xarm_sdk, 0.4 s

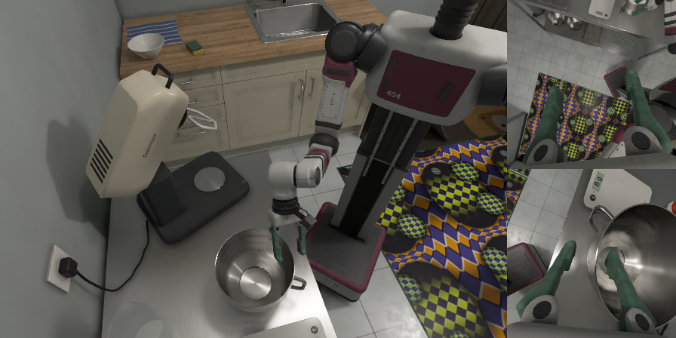R 532 -119 133, 44 38 -81, 76 -64 12, 50. L 250 294 588, 42 -14 -90, -23 -97 5, 100. Camera 846 -19 878, -52 -34 -78, -52 85 -2
right.set_servo_cartesian([532.5, -119.4, 132.9, 171.7, -34.7, 54.9])
right.set_gripper_position(426)
left.set_servo_cartesian([250.5, 294.3, 588.1, 177.1, -26.2, -12.2])
left.set_gripper_position(850)

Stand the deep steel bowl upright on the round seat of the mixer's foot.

right.set_servo_cartesian([535.9, -116.9, 115.9, 171.7, -34.7, 54.9])
right.set_gripper_position(92)
left.set_servo_cartesian([250.4, 294.4, 588.1, 177.1, -26.2, -12.2])
